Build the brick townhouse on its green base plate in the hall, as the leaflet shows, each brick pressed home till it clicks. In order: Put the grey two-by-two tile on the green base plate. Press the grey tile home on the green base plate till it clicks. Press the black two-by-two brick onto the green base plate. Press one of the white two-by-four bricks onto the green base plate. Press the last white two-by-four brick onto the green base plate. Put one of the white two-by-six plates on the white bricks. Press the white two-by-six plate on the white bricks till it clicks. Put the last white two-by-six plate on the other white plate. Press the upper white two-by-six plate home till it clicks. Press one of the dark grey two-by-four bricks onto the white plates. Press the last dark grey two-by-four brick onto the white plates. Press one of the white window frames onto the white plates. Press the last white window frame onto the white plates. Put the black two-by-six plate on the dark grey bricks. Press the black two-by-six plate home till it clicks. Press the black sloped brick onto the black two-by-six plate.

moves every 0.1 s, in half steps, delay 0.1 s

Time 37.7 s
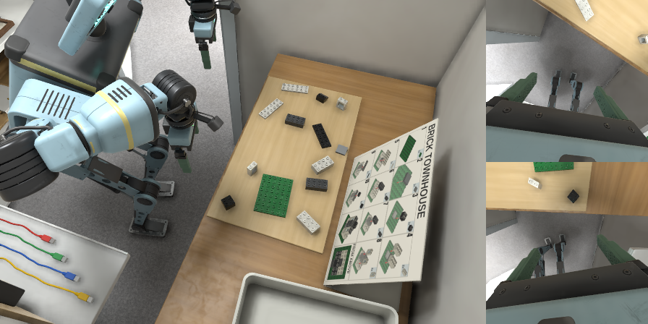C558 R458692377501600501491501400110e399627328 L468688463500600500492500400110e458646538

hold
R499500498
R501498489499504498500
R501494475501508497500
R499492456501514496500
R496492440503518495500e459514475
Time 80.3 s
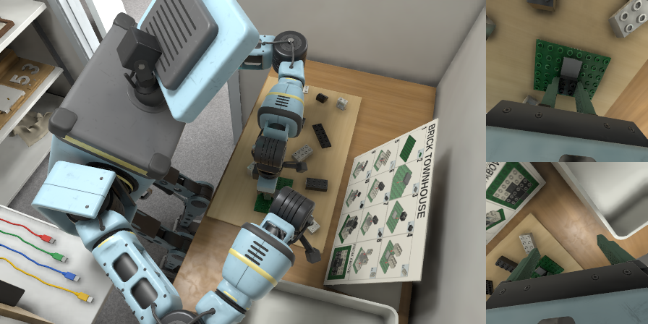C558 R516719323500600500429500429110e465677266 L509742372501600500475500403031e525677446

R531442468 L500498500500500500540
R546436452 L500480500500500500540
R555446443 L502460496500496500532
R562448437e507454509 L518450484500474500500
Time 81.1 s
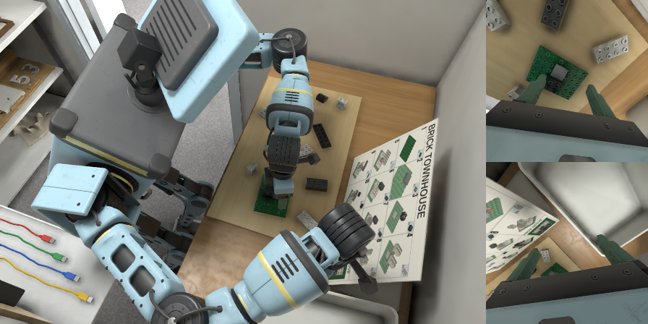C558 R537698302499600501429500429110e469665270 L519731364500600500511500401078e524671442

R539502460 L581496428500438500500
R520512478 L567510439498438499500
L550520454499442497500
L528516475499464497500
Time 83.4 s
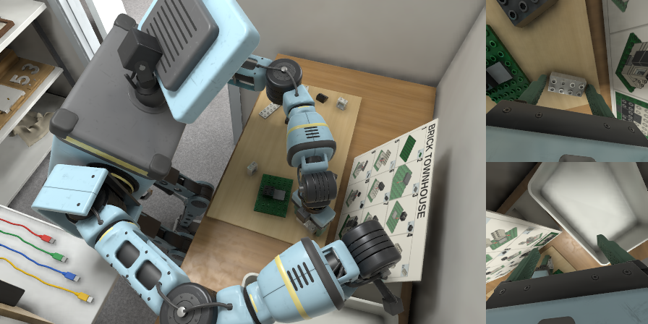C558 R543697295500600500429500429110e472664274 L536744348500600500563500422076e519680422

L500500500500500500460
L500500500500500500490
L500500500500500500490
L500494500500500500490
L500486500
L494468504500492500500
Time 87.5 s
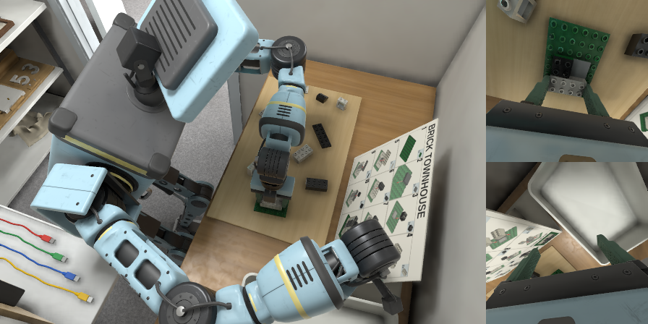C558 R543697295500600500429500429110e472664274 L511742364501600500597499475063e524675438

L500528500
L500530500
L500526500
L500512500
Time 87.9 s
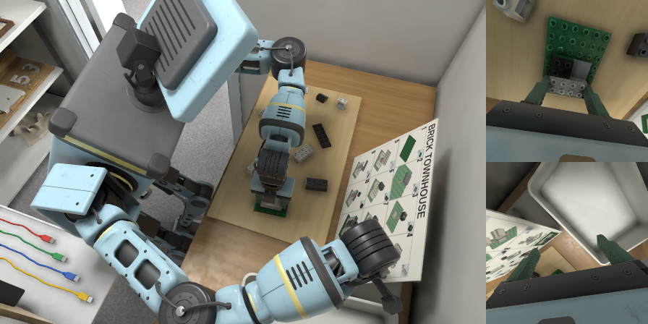C558 R543697295500600500429500429110e472664274 L511743364501600500597499475064e524675438

L500500500
L500496500
hold
hold
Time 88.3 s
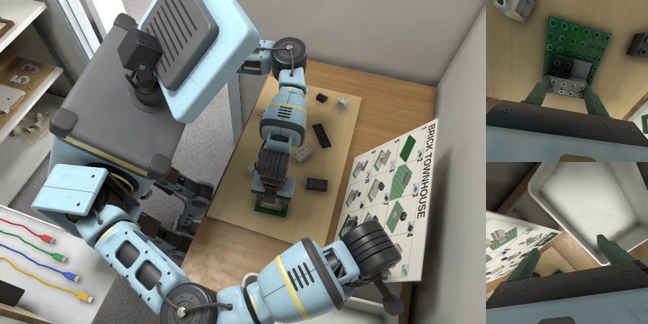C558 R543697295500600500429500429110e472664274 L511743364500600500597500475063e524675438

hold
L500500500500500500515
hold
hold
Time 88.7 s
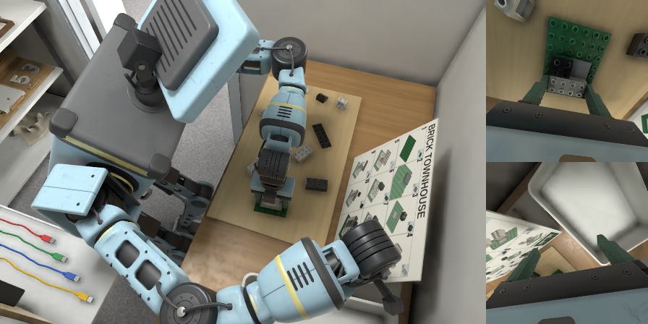C558 R543697295500600500429500429110e472664274 L511743364500600500597500475075e524675438

hold
L500496500
L500478500
L502460505500496500500
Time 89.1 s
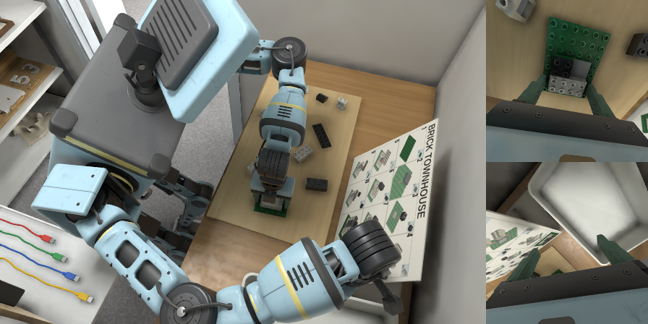C558 R543697295500600500429500429110e472664274 L511742364500600500597500475078e524675438

L514452523500480500500
L528454547500462500500
L546468572500452500500e505474576
L556482589500450500500e502484592
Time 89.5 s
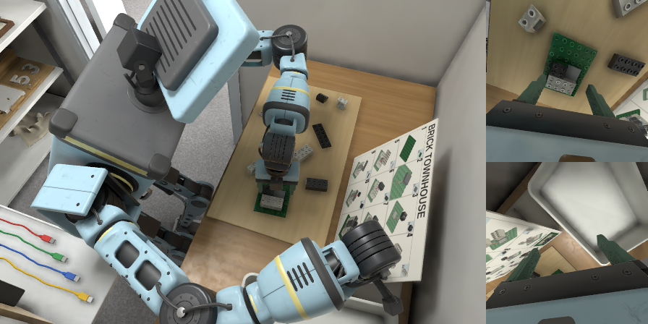C558 R543697295500600500429500429110e472664274 L515732370500600500600500494078e524670444

L561494598500450500500e497494599
L562498600500450500500e491494598
L562498600500450500500
L560500595502452501500
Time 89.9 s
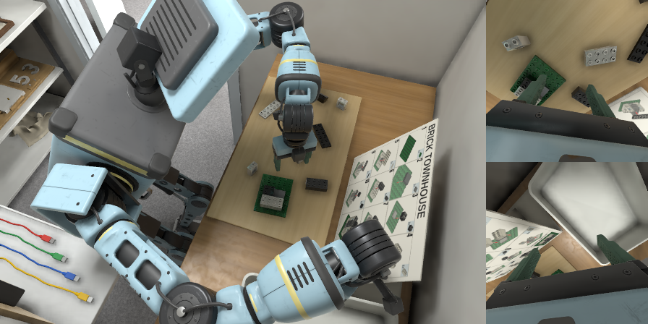C558 R543697295500600500429500429110e472663274 L528731391501600500595500531078e524667465

L549510579502452501500
L536520559500454500500
L521516533500472500500
L508506512500490500500
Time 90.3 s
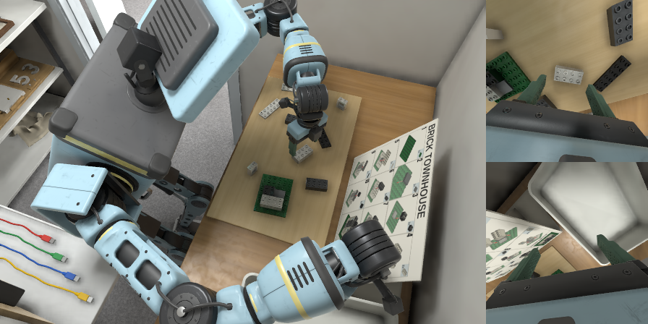C558 R543697295500600500429500429110e472664274 L537733406500600500581500559078e520669480

R500500500 L500500500
hold
hold
hold
L499524497
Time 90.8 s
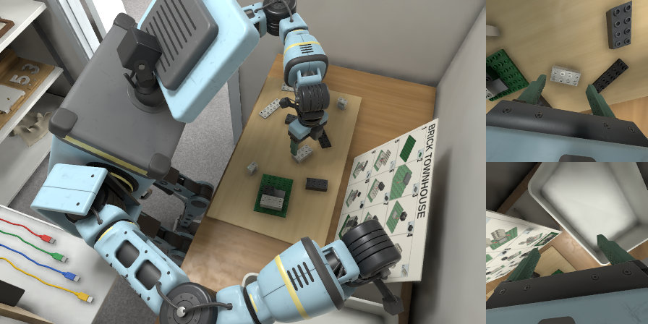C558 R543697295500600500429500429110e472664274 L537733407500600500578500562078e520670481

L499546497
L501552498
L501542498
L500524500
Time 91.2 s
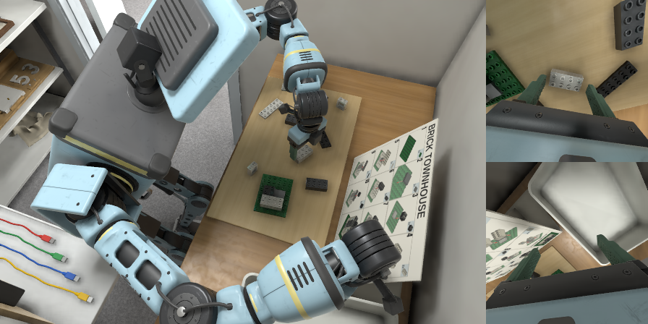C558 R543697295500600500429500429110e472664274 L537741407500600500578500562078e520673480

hold
L500500500
hold
hold
L500500500500500500460
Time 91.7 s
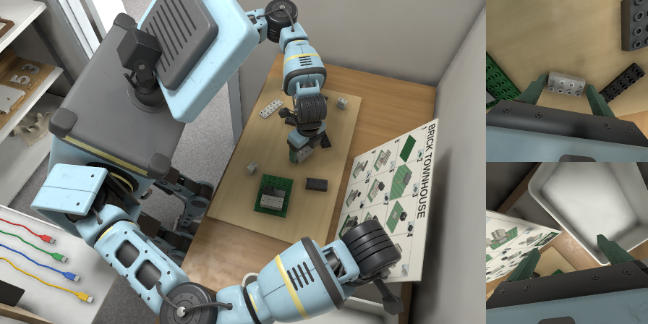C558 R543697295500600500429500429110e472664274 L537744407500600500578500562078e520675480

L500500500500500500460
L500500500500500500460
L500500500500500500460
L500500500500500500490
L500500500500500500490
L500494500500500500490
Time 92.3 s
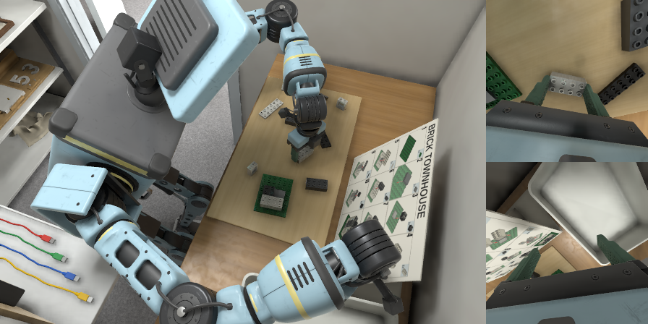C558 R543697295500600500429500429110e472664274 L537744407500600500578500562063e520675480

L500486500
L491462490500512500500e501474492
L478434471500538500500
L460428450500556500500
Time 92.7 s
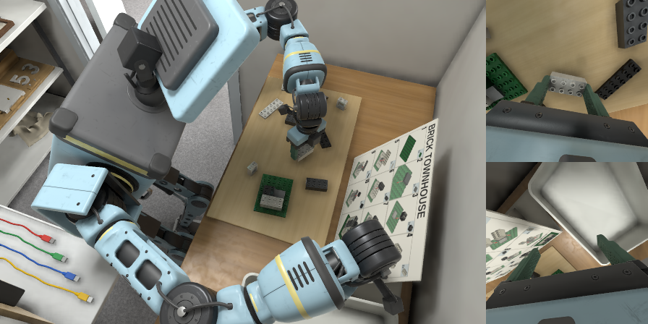C558 R543697295500600500429500429110e472664274 L537740406500600500580500560063e520673480

L444450433502562501500
L435478422502562501500
L433500417500562500500
L438520426500562500500e511504424
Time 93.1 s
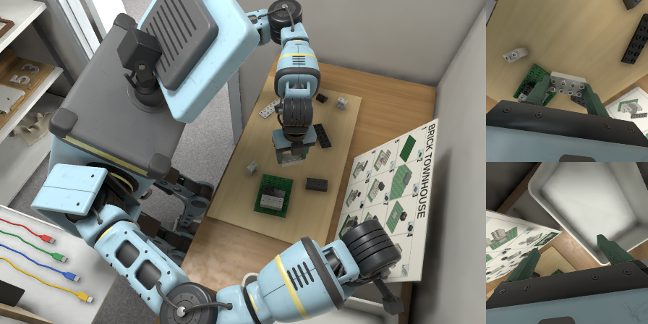C558 R543697295500600500429500429110e472664274 L524729391500600501599500514063e523667469

L451534442499560502500
L470530463499546502500
L487516484498524499500
L497504497498506499500
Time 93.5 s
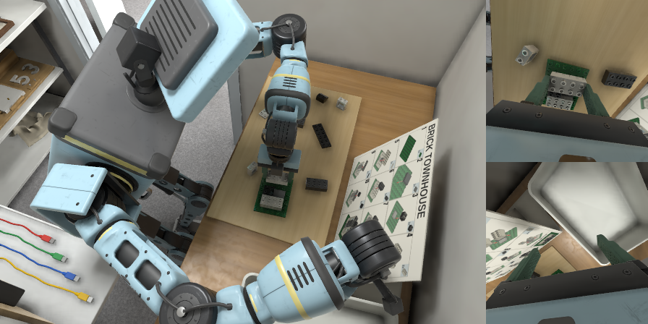C558 R543697295500600500429500429110e472663274 L516734380500600501598500478063e525670455

L500500500
hold
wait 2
L498506499
L498514499
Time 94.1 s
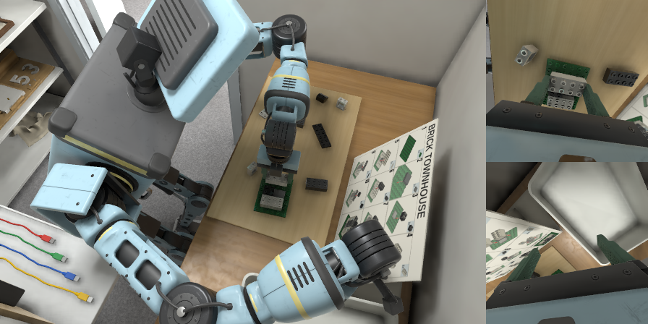C558 R543697295500600500429500429110e472663274 L515735380500600500597500475063e525670455

L498518499
L498518499
L499518497
L499518497
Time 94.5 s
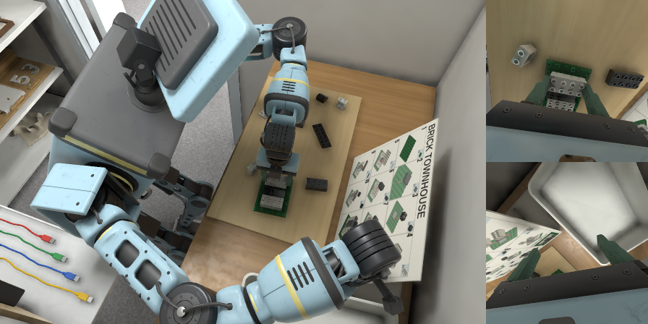C558 R543697295500600500429500429110e472663274 L515738379500600500597500475063e525672454

L501516498
L500510500
L500504500
L500502500
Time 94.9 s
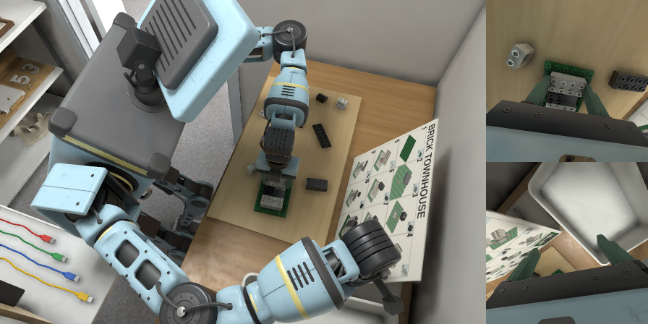C558 R543697295500600500429500429110e472663274 L515741379500600500597500475063e525674454

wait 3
L500506500
L500510500
L500514500
L500518500
L500522500
L500526500
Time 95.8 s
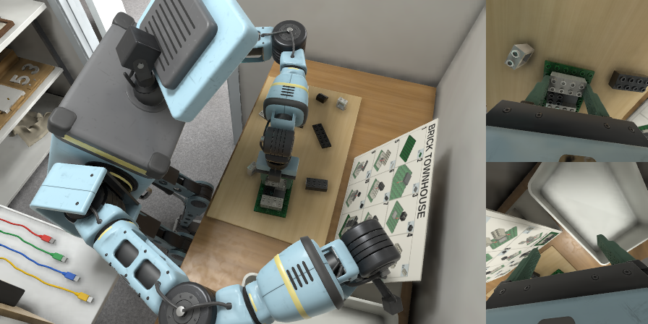C558 R543697295500600500429500429110e472663274 L515742379501600500597499476063e525674454

L500530500
L500530500
hold
L500524500
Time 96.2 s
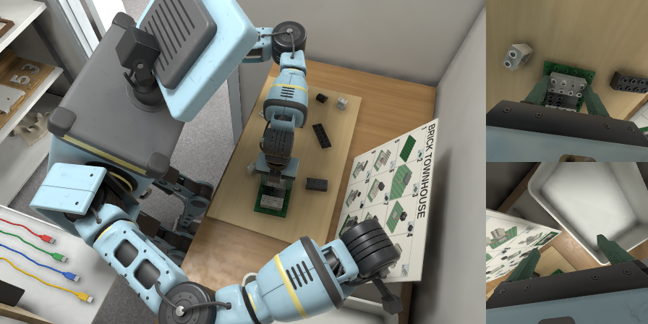C558 R543697295500600500429500429110e472663274 L515743379501600500597499476064e525675453

L500510500
L500500500
L500496500
hold
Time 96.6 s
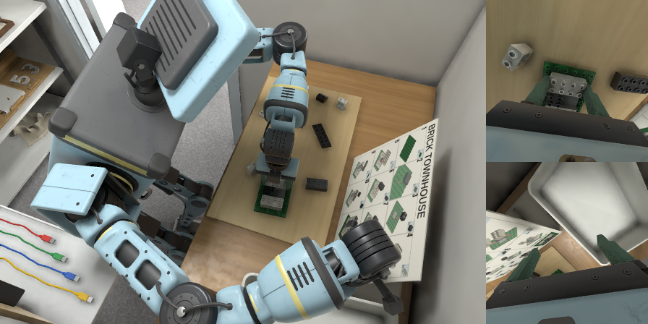C558 R543697295500600500429500429110e472663274 L515743379500600500597500475063e525675453

hold
hold
L500500500500500500512
hold
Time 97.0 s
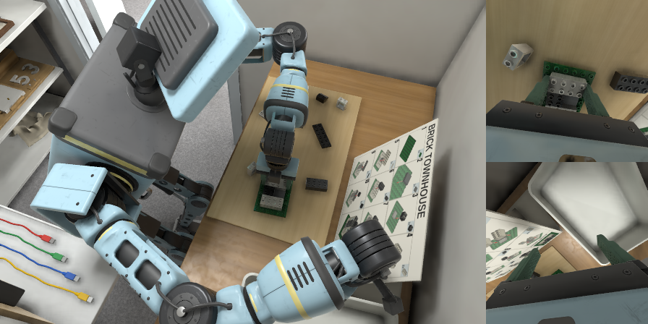C558 R543697295500600500429500429110e472663274 L515743379500600500597500476063e525675453

hold
hold
L500496500
L500478500
L500458504500502500500
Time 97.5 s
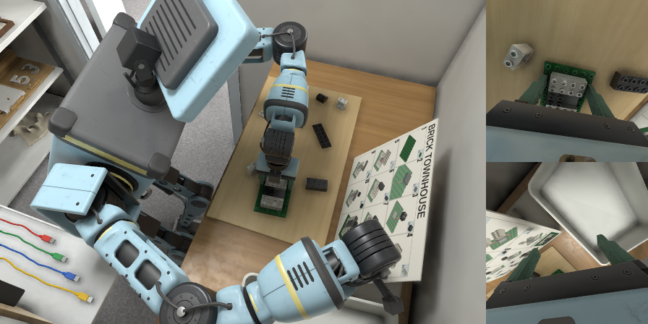C558 R543697295500600500429500429110e472663274 L515742379500600500597500476075e525675453

L501448524500508500500e497464527
L501448548500514500500
L501466574500518500500
L499486593500518500500
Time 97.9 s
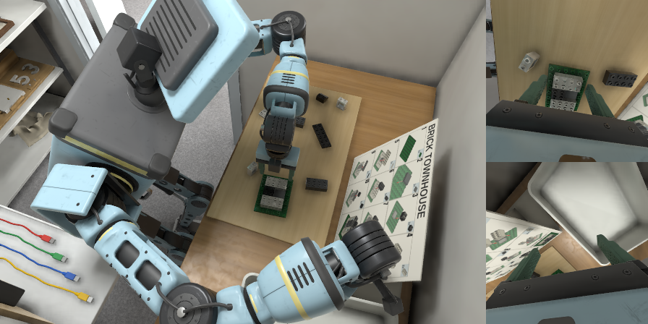C558 R543697295500600500429500429110e472664274 L515732384500600500595500470075e524668459

L498500601502518501500
L498500601502518501500
L501500600502516501500e463500606
L501500600500516500500e454500602
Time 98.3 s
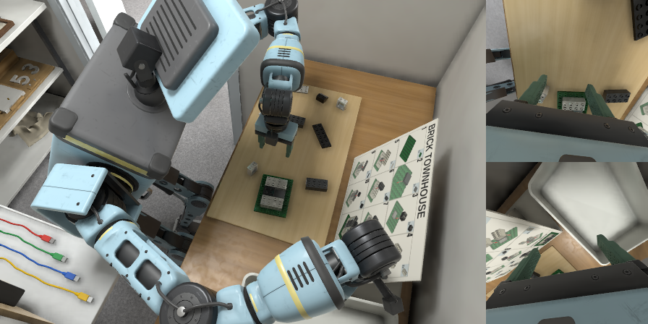C558 R543697295500600500429500429110e472664274 L515731405501600500591500457075e520669480

L500500602500518500500e446502601
L500500602502518501500
L501498600502518501500
L501498600500518500500
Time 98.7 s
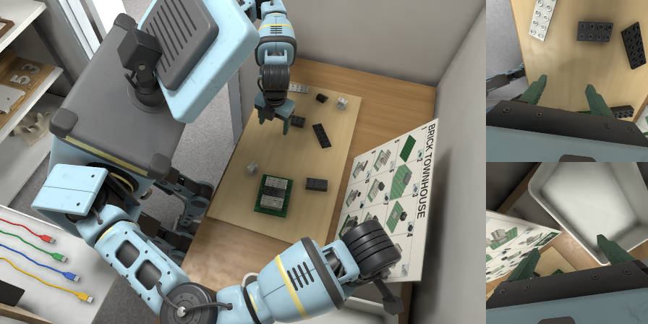C558 R543697295500600500429500429110e472664274 L515731424501600500585499448075e508669503

L501500600500518500500
L500504598502516501500
L500512582502516501500
L498520560502516501500
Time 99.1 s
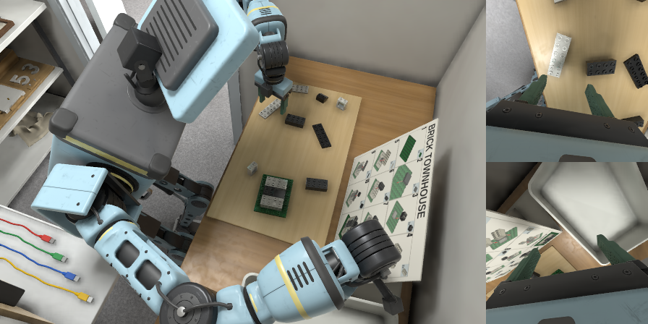C558 R543697295500600500429500429110e472664274 L514731448501600500577499436075e490673521

L499516532500512500500
hold
hold
hold
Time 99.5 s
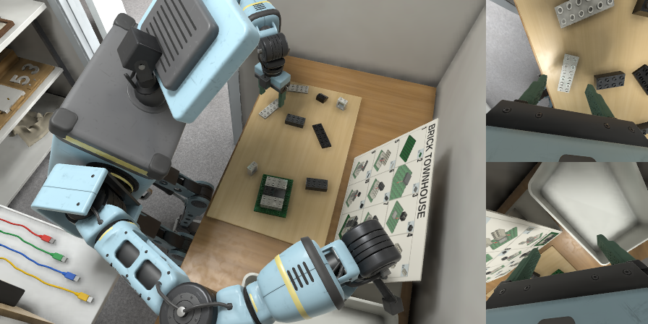C558 R543697295500600500429500429110e472664274 L514733456500600500571499430075e482676526

L500500500
hold
hold
L500528500
L500556500500498500500
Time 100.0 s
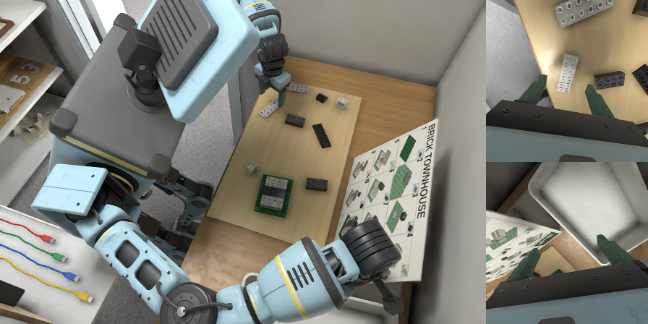C558 R543697295500600500429500429110e472664274 L514734456501600500571499430075e482676526

L500560500
L500546500
L500526500e506496496
Le503492497
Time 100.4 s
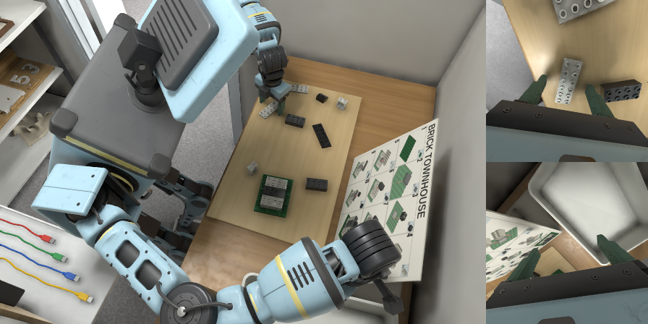C558 R543697295500600500429500429110e472664274 L514744456500600500572500430075e483678525

hold
L498500499
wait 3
L500500500500500500460
L500500500500500500460
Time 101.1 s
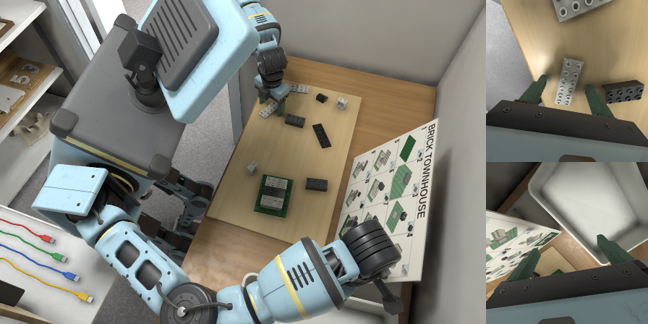C558 R543697295500600500429500429110e472664274 L514746456500600500572500430075e483677525

L500500500500500500460
L500500500500500500460
L500500500500500500460
L500500500500500500468
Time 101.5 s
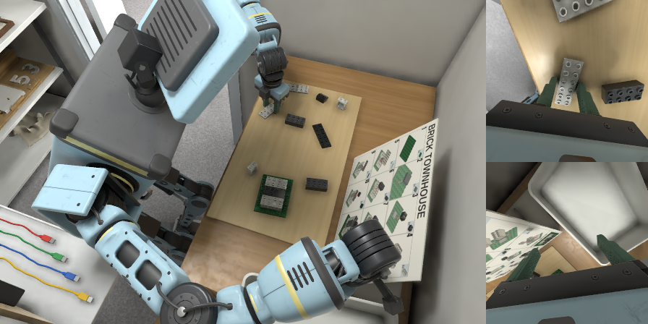C558 R543697295500600500429500429110e472664274 L514746456500600500572500430032e483677525

hold
hold
L500494500
L500486500
L500466489500496500500
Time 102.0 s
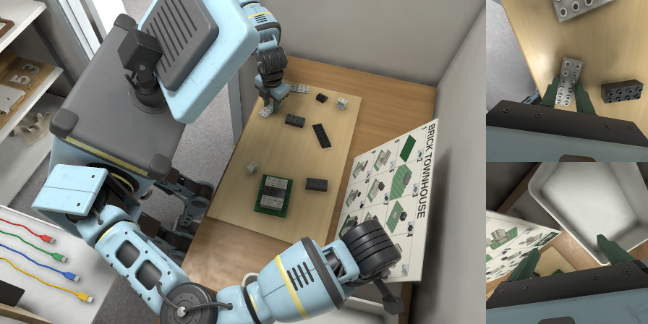C558 R543697295500600500429500429110e472664274 L514745456500600500572500430031e483677525

L498438469502490501500
L496430442502486501500
L494448417500486500500
L494472406500484500500
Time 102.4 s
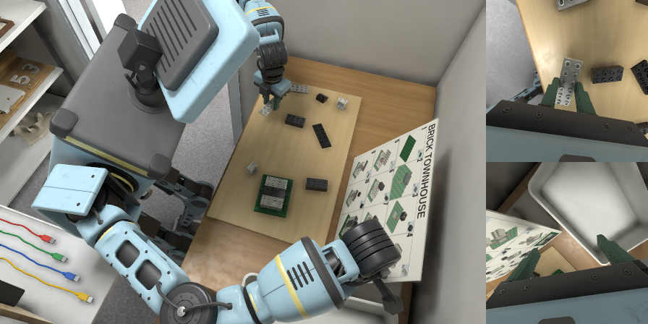C558 R543697295500600500429500429110e472664274 L514733447501600501577500436031e489674522

L493490404500484500500
L493498404499484502500
L493500404497484501500
L493502404498484499500e561484408
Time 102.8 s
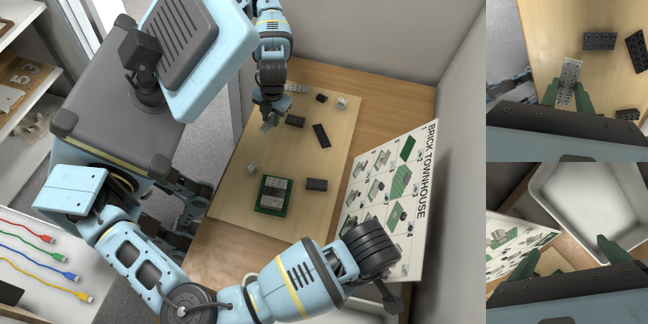C558 R543697295500600500429500429110e472664274 L512730427500600501584501446031e507670505

L493500404500484500500
L495500404500486500500
L493502404500486500500
L495500404498484499500
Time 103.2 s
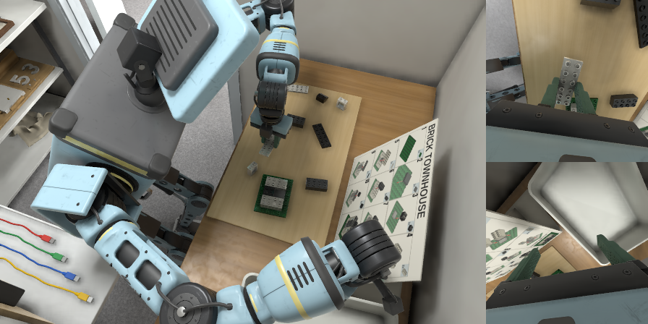C558 R543697295500600500429500429110e472664274 L511731408500600501589501454031e519668484

L493498404498484499500e523494401
L493504404498484499500e517494405
L495510404498484499500
L495518415500484500500
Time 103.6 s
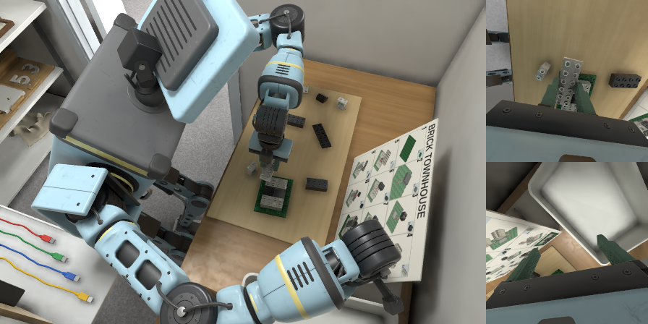C558 R543697295500600500429500429110e472664274 L510731385500600501594500466031e524667462

L495526430500486500500
L497526455498488499500
L500514480
hold
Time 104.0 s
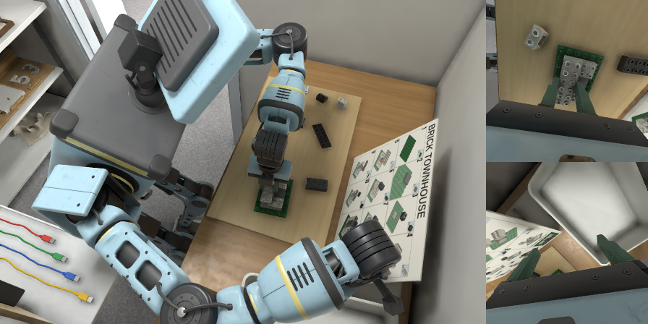C558 R543697295500600500429500429110e472664274 L509736372500600500597500476031e525670447

hold
hold
hold
L500504500
L500510500
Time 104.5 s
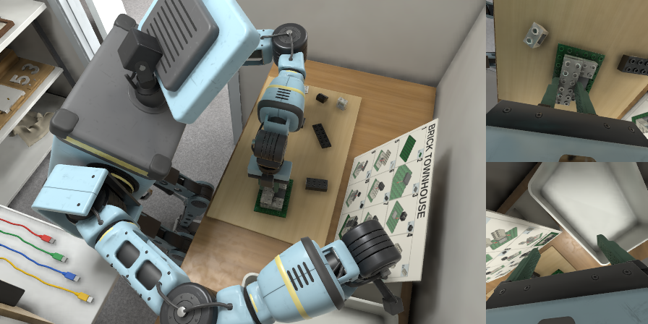C558 R543697295500600500429500429110e472664274 L509736372500600500597500476031e525671446

L500512500500502500500
L500510500
L500506500
hold
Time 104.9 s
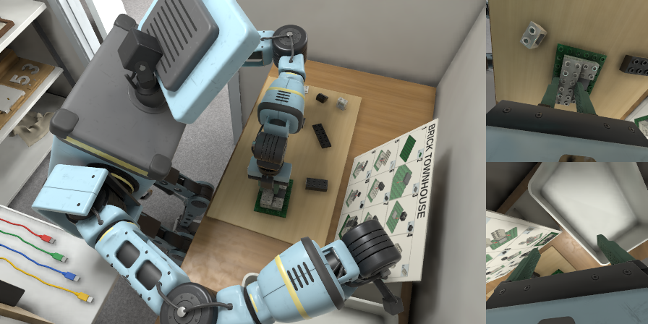C558 R543697295500600500429500429110e472664274 L509738372500600500597500475031e525672446

hold
hold
hold
L500502500500500500511
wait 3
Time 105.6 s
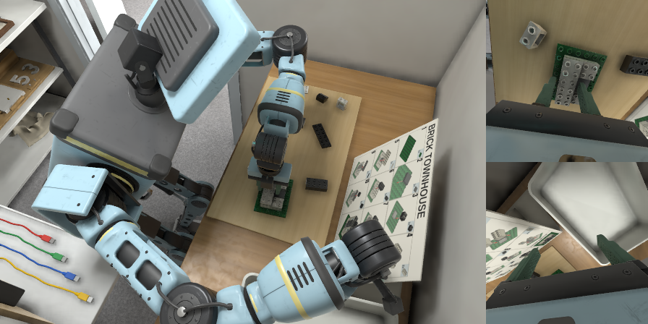C558 R543697295500600500429500429110e472664274 L509739372500600500597500475042e525672446

L500492500
L500478500
L500476500
L500486500
hold
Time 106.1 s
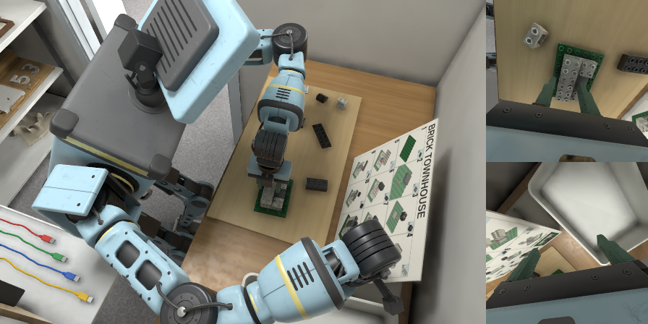C558 R543697295500600500429500429110e472664274 L509735372500600500597500475042e525670447

hold
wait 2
L500502500502500501460
L500502500502500501460
L500500500500500500460
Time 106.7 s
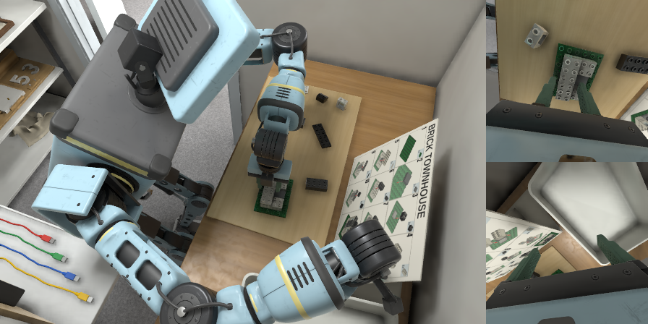C558 R543697295500600500429500429110e472664274 L509735372500600500597500475042e525670446

hold
hold
hold
L500504500
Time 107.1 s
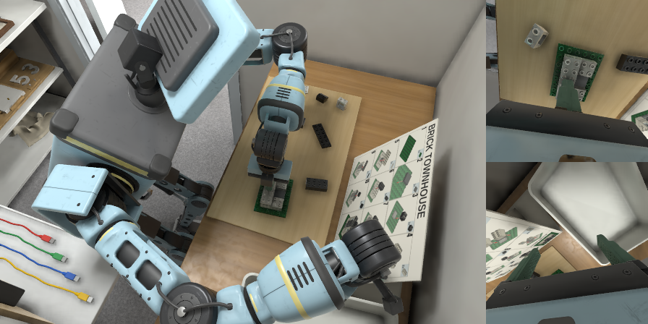C558 R543697295500600500429500429110e472664274 L509735372500600500597500475000e525670446

L502510501
L502514501
L500512500
L500514500
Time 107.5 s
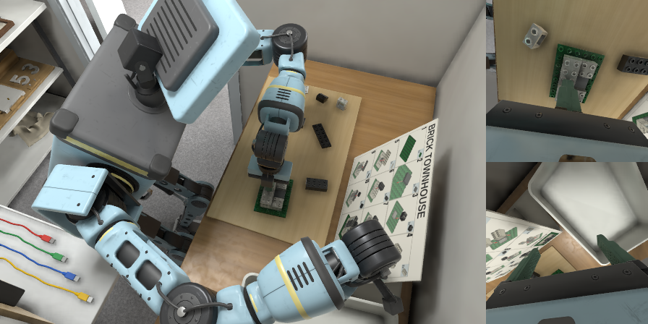C558 R543697295500600500429500429110e472664274 L509736372500600500597500475000e525671446

L500520500
L500524500
L500528500
L500532500
L500536500
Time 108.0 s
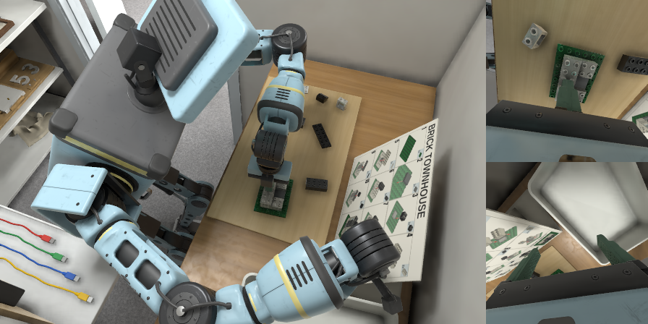C558 R543697295500600500429500429110e472664274 L509736372500600500597499475000e525671447

L500536500
hold
L500522500
L500498500
L500486500
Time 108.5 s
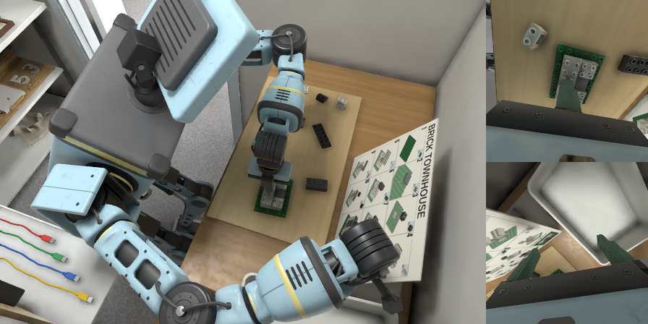C558 R543697295500600500429500429110e472664274 L509737372500600500597500475000e525672446

Le498484499
hold
L498498499
hold
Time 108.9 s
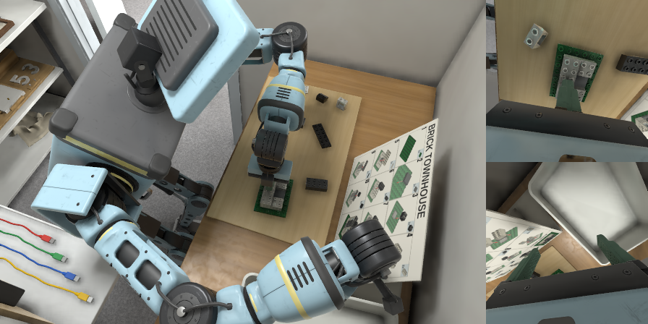C558 R543697295500600500429500429110e472663274 L509735372500600500597500475000e524670446

hold
L507486525500498500540
L514474554500498500540
L524478582500500500540
